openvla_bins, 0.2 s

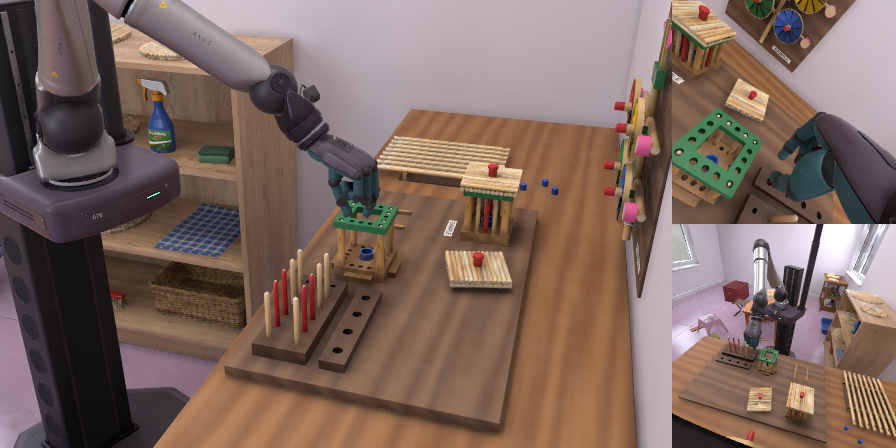R 34 -24 1192, 9 90 43, 96 4 -26, 7, tips 15 31 125, 15 63 126, 6 44 73, -10 40 66, -22 39 59. Base. Camera 684, 0 -89 -45

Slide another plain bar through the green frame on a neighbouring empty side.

109 145 110 126 130 129 17 128 128 128 128 128 128 128 128 129 128 128 128 128 128 128 128 128 128
